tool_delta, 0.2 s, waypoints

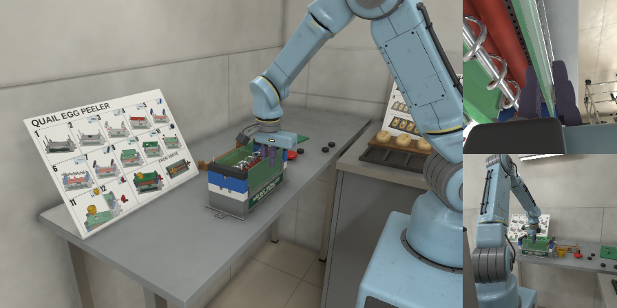R 93 358 827, 0 100 1, 82 0 -57, 13. Base. Camera 474, 0 38 93, 100 0 0

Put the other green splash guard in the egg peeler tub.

R500500500500500500501
